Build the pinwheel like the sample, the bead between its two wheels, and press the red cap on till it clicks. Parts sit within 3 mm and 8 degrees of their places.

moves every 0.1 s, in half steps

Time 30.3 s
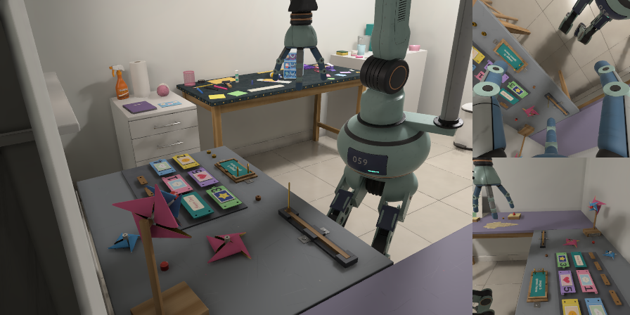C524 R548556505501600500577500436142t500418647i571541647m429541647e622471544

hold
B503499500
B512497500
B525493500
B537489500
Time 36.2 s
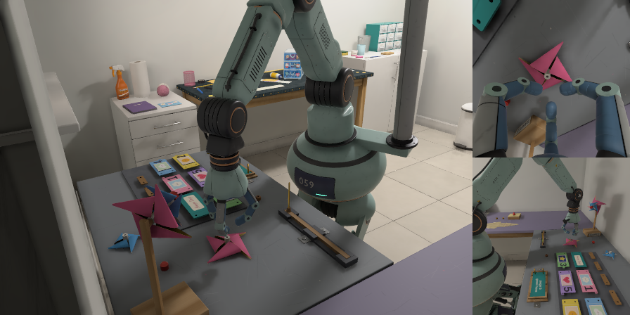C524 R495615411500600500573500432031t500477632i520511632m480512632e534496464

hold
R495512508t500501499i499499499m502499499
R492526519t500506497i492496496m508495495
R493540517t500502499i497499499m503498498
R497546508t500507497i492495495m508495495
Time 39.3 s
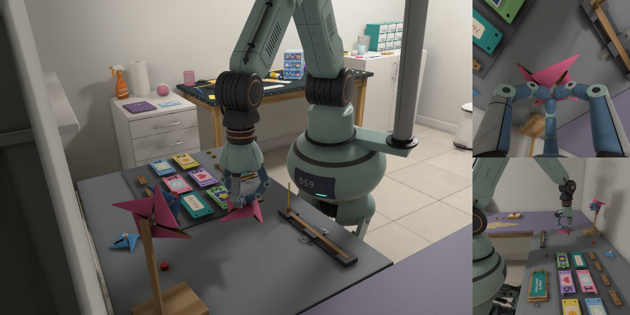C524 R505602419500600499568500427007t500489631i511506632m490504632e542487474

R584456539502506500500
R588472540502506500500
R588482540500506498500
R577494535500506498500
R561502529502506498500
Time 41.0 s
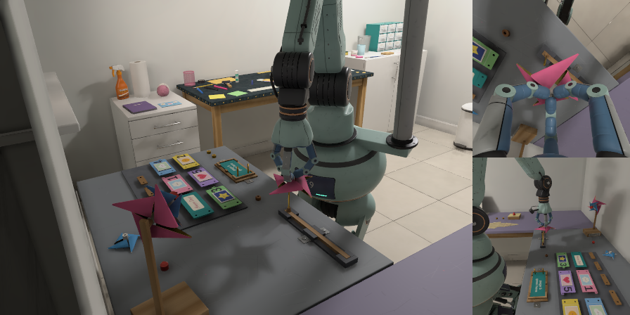C524 R533598435500600500563500422007t500489631i511506632m490505632e557475492

R502504546
R501506536
R500504522
R499502510502500500500
hold
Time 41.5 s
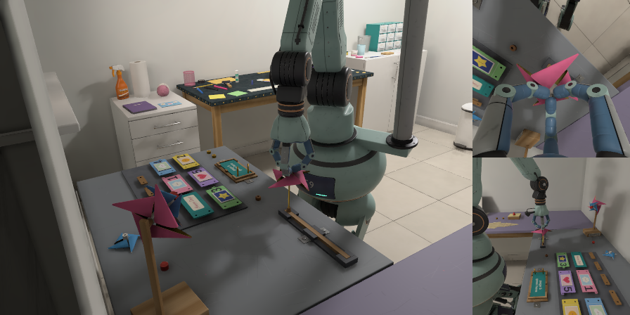C524 R533599443500600500563500422007t500489631i511506632m490505632e559474497

R500502500
hold
hold
hold
hold
R498502500494500503500
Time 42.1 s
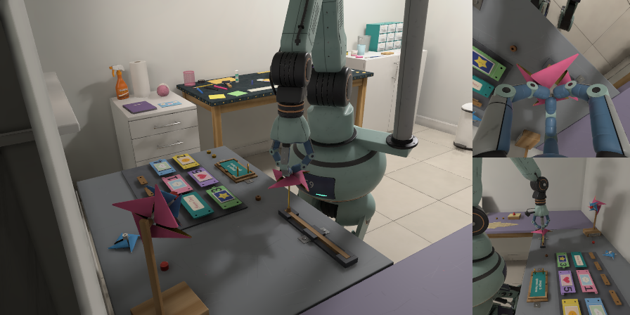C524 R533599443500600500563500422007t500489631i511506632m490505632e559474497

R498504500490500503500
R500504502492500501500
R500506500
R500510498
R500510500t500504498i492494493m508499495
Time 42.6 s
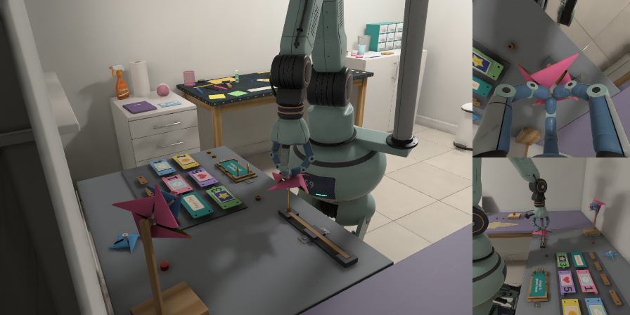C524 R533601443499600495563497422007t500489631i511506632m490505632e559474497

R500506500
hold
R500500500
hold
R500502500
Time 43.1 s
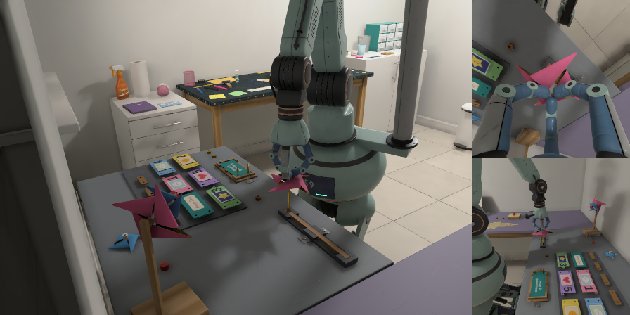C524 R533602443499600495563497422007t500488632i511505632m491505631e559474497

R500514500
R500528500i491495493m506498496
R500544500
R500556500
R500556500
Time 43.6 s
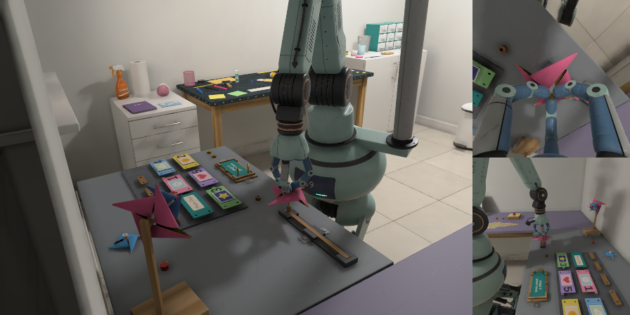C524 R533613443500600495563497422007t500488632i511505632m491505631e554476489

R500548500
R500532500
R500518500
R500508502
R500504500
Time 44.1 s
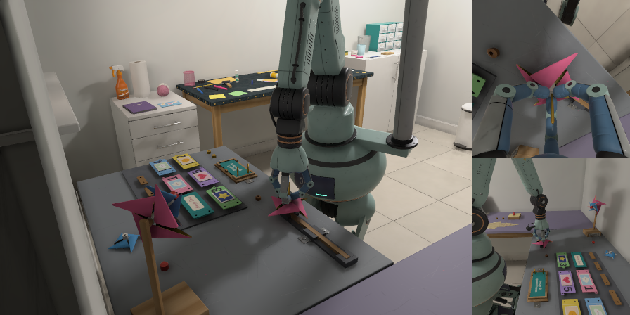C524 R532619443500600495563497422007t500488632i511505632m491505631e551480483

hold
hold
R500500500t500503498i493497495m504498498
Rt500501499i497499498m501499499
R500498500t500499500i501500500m499501500
R500496500t500497500i503502500m497502500
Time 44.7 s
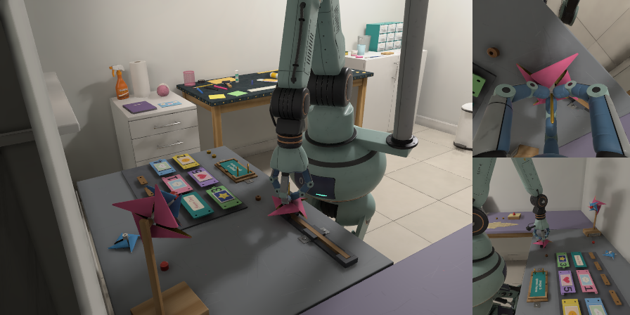C524 R532619443499600495563497422007t500488632i511506632m491505631e551480483

R500486500t500494500i505503500m495503500
R500470500t500489501i509506501m490506501
R500448502502498500500
R495436507502494500500
R473458533502492500500t500498500
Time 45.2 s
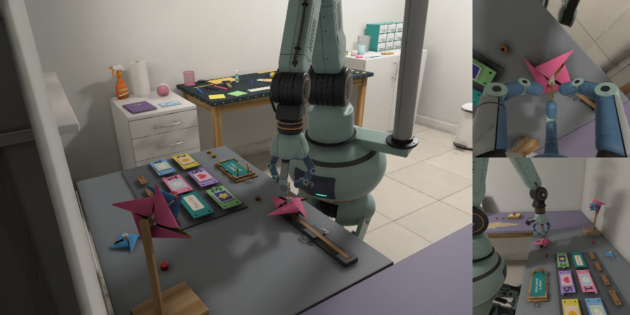C524 R532610443499600496564497423028t500477633i519511633m482511632e555476491

R449494559504494500500
R440530568504494500500
R442554565504494500500
R451560559504494502500
R462552546504494502500
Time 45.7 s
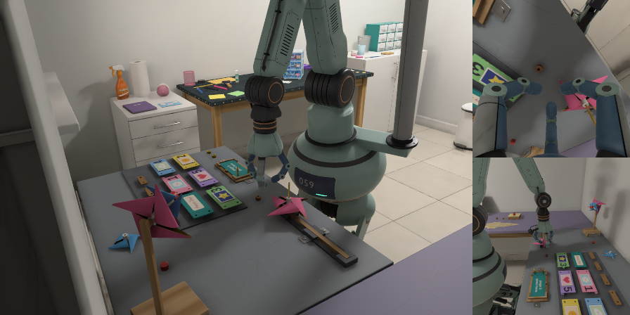C524 R519614458501600498568498427031t500476633i521512633m480512632e549478490

R475538532504494502500
R484524520
R491512511
R496506504
hold
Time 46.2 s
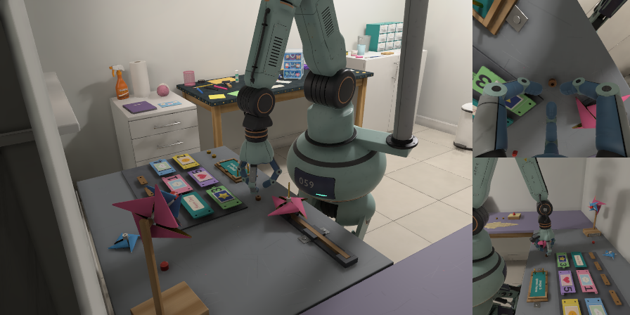C524 R514622465500600500571500429031t500476633i521512633m480512632e543480487

hold
R500500500
hold
hold
R502522500t500503499i498499499m501499499
R504544500t500505498i495497497m504497498
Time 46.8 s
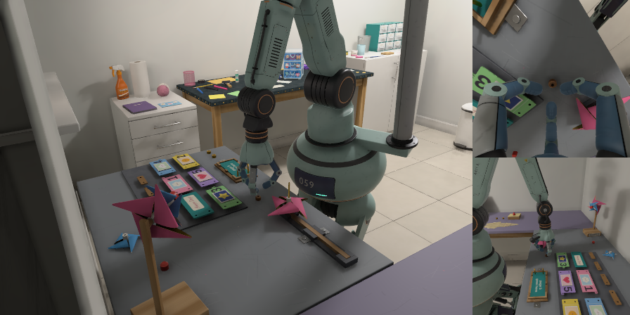C524 R514624465500600500571500429030t500477632i520511633m480512632e541481485

R502542498t500502500i498499499m501499500
R500528500500498500500t500503499i496498498m504498499
R500516500t500498501i501501501m499501501
Rt500501500i498499500m502499500
R500502500t500499501i501501502m499501502
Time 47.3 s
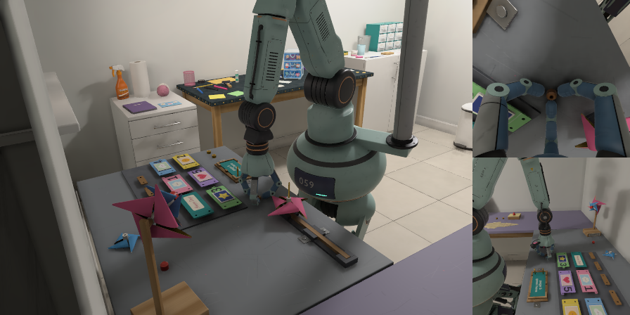C524 R514631464500600500571500430024t500480632i517510631m483510631e536486481

Rm499500501
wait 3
Rt500505500i496497500m504498500
hold
Ri496497500m504498500
Rt500504500i495498500m504498500
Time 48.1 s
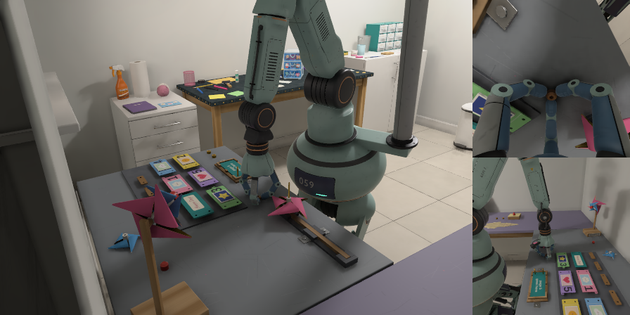C524 R515631465500600500571500430017t500484632i514508633m485508633e536486481

Rt500504500i495498500m504498500
Ri495498500m504498500
Rt500500499i498499498m502499498
Rt500502497i495497495m505497495
Rt500505496i492495493m508495493
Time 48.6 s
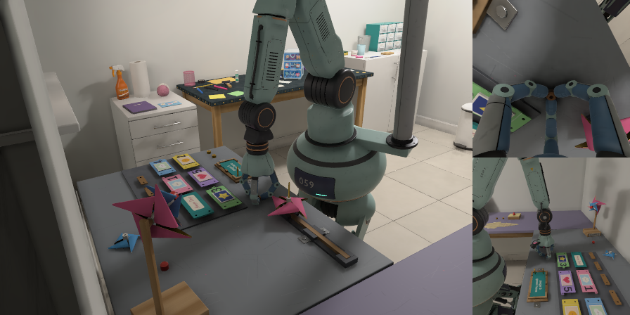C524 R515631465500600500571500430013t500486633i512507633m487507633e536486481

Rt500506496i491495493m509495494
R500496500i492496494m508496495
R500490500t500505497
R502478500500502500500
R504464498500504500500
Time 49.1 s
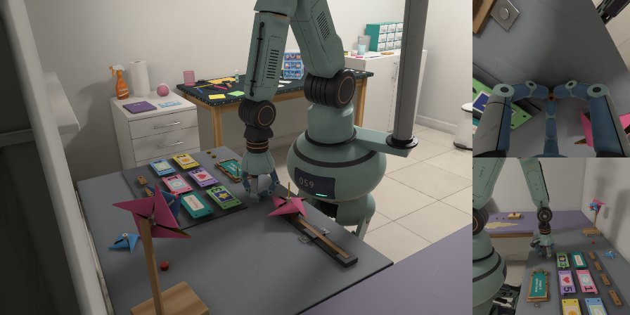C524 R515628465500600500571500430011t500487631i511506632m488506631e538484482

R505448493500504500500
R511434487500506500500
R520426476500506500500
R531428463500506498500
R540436450500506498500
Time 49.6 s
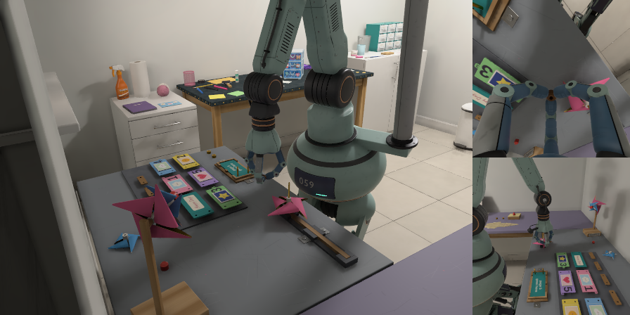C524 R519611460500600500567500426011t500487631i511506632m488506631e552476493

R549450439500506500500
R551470439500504498500
R545488446500504498500
R536502459500504498500
R524508472498504498500
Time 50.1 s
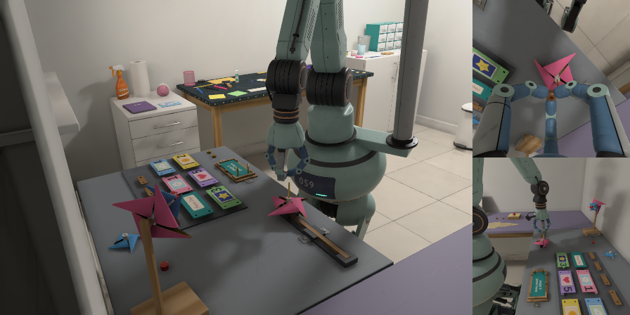C524 R531604445500600501564501423011t500487631i511506632m488506631e557475494

R513508485
hold
hold
hold
R500502500
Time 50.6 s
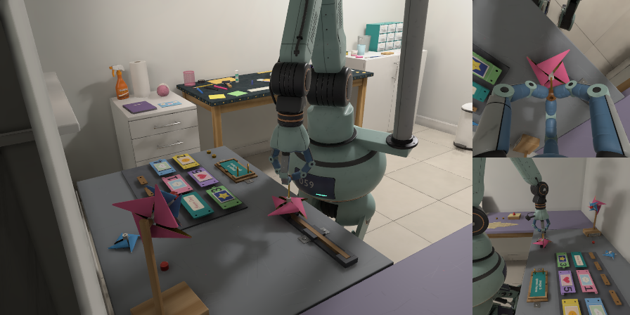C524 R533605443500600500563500422011t500487631i511506632m488506631e557475493

hold
R500500500
hold
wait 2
R500504500
R500508500
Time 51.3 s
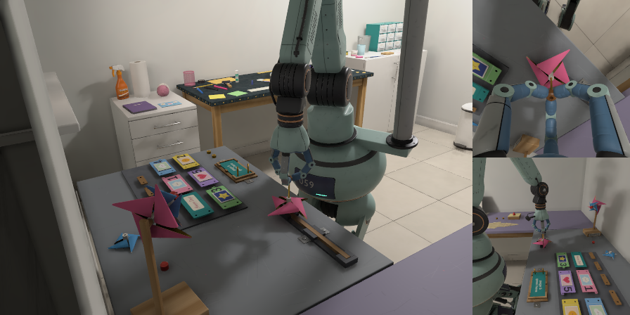C524 R533606443500600500563499422011t500487631i511506632m488506631e556475492

R500508500
R500506500
R500508500
R500510500
R500508500
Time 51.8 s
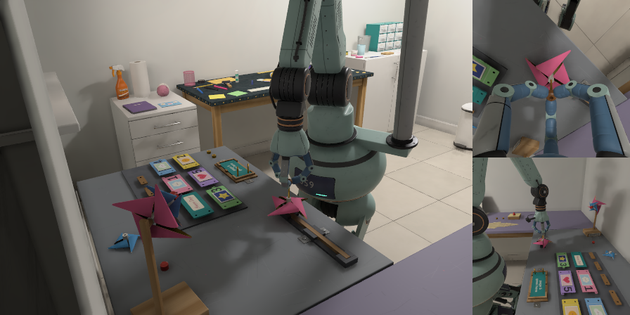C524 R533608443500600500563500422011t500487631i511506632m488506631e555476491

hold
hold
hold
R500512500
R500526500
R500538500
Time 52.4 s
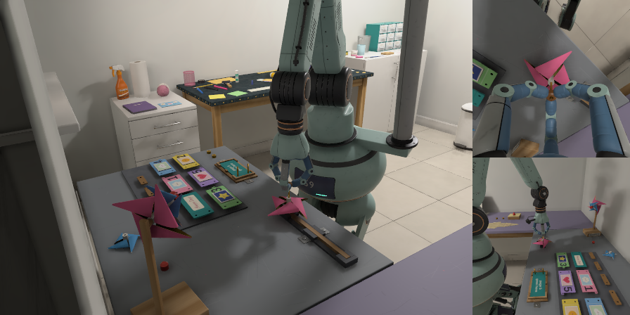C524 R533611443500600500563500422011t500487631i511506632m488506631e554477488

R500540500
R500530500
R500518500
R500510500
R500504500
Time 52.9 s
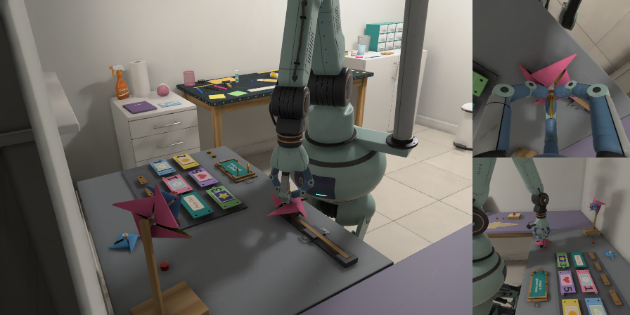C524 R533618443500600500563500422011t500487631i511506632m488506631e551480482

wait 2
Rt500502499i496498498m504498498
R500500500t500499500i499500500m501500500
R500498500t500498500i502501500m498501500
R500496500t500496500i504502500m496502500
R500486500t500491502i508505500m492505500
R500470500t500492500i508505500
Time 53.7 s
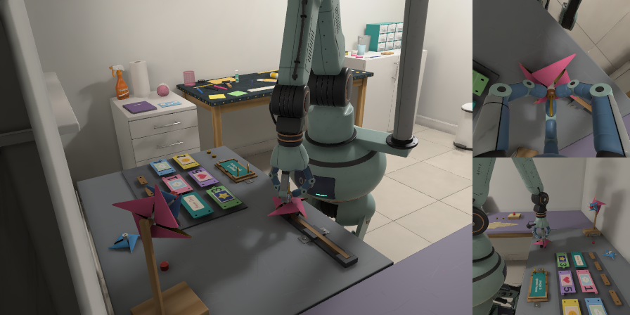C524 R533617443500600500563500422017t500483632i514508632m485508632e552479484

R498448498t500495501
R487434493i502502501
R458434480
R427448470502502500500
R406468464
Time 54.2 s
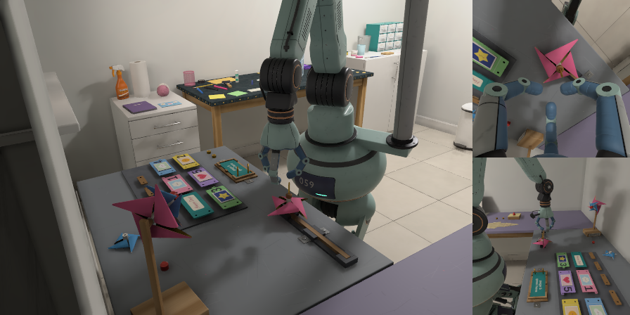C524 R527602440500600499563499422031t500477633i520512633m479512632e555476491

R398488463
R395502465
R395508467
R395514469
R397518471
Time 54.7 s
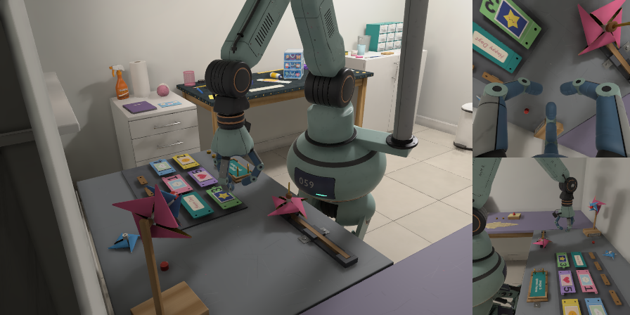C524 R496601430501600500562500422031t500477633i520512633m479512632e541484480

R397522473
R395524473
R395526475498502502500
R398528477
R396532479
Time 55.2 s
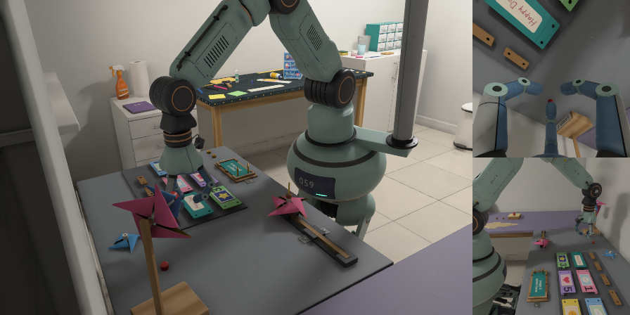C524 R468607423501600500562499421031t500477633i520512633m479512632e524499470

R396532483
R396534487
R401536491
R413534498500502502500
R430528504
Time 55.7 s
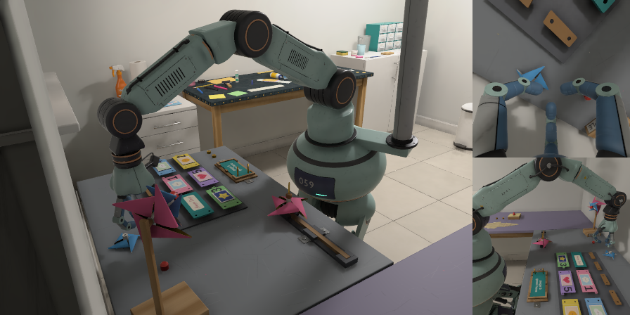C524 R441616420501600500561499421031t500477633i520512633m479512632e507521465

R451520508
R471514509
R486506505
R494504503
hold
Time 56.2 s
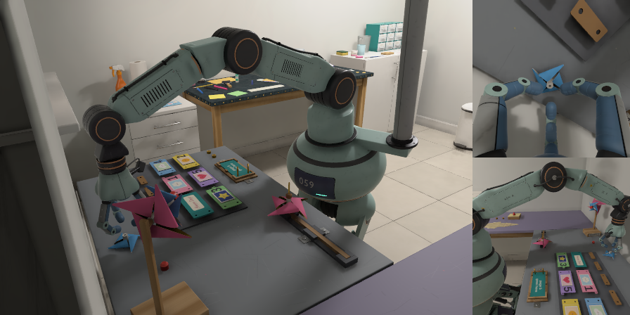C524 R433619421501600500561500421031t500477633i520512633m479512632e502529466

hold
hold
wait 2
R496520498t500504500i496497500m504498501
R494536497
R496536496t500504500
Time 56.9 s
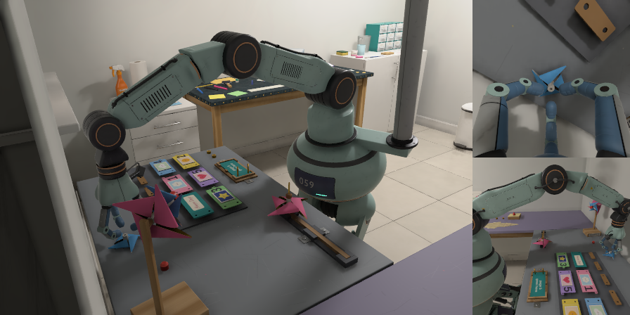C524 R433622421501600500561500421028t500479633i519511633m480511633e501532465

R500526498t500502499i497498498m502499498
R500514500t500499499i499500499m501500499
R500508500t500501500m501500500
Rt500500501i501500501
hold
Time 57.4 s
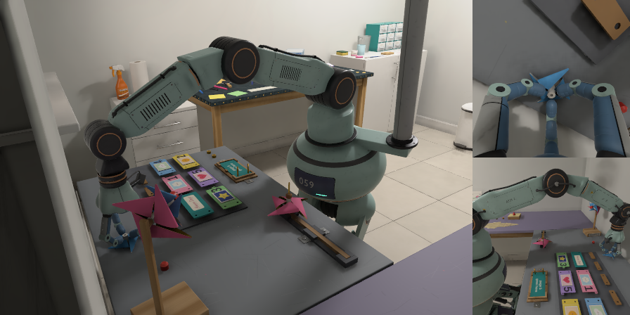C524 R432627421500600500561500421022t500481633i516509633m484510633e500534465

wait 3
Rt500505500i495498500m504497500
R500502500
Rt500505500i495498500m504497500
Rt500505500i495497500m505497500
Rt500505500i495497500m505497500
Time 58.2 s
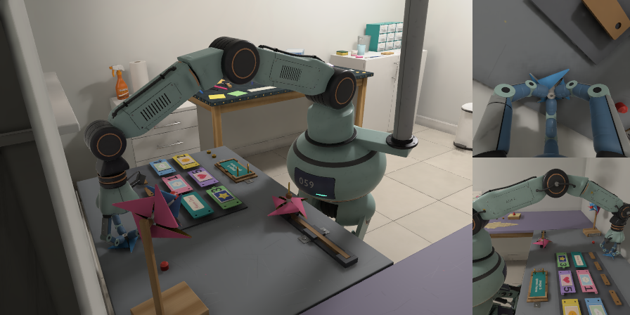C524 R432627421500600500561500421011t500487633i511507633m488507633e500534465

Rt500502500i498498500m505497500
Rt500501498i497498497m503499497
Rt500504496i494496494m506497494
Rt500507494i490494492m509495492
Ri491495493
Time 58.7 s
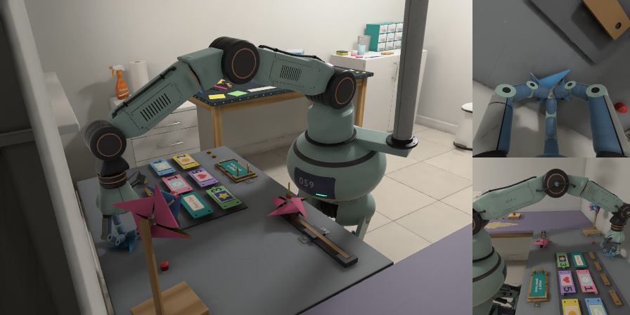C524 R432627421500600500561500421007t500488632i510506632m490505632e500534465

R500496502t500506496m508496495
R502488502
R506474501
R514460503
R529448506
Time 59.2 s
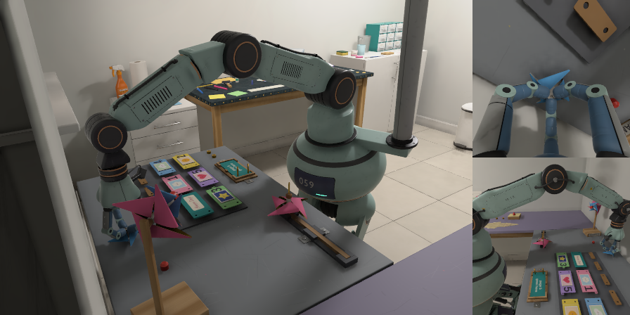C524 R434622421500600500561500421007t500488632i510506632m490505632e502529465

R549442510
R569442514500498500500
R586448519
R596456522
R602464523
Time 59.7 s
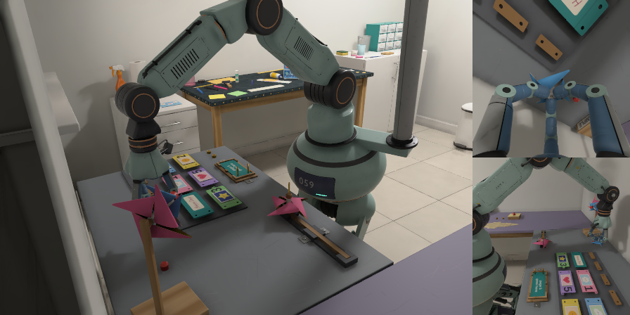C524 R454608425500600499562500421007t500488632i510506632m490505632e516505470

R604472523
R606476523
R606480523
R606484523
R606488523
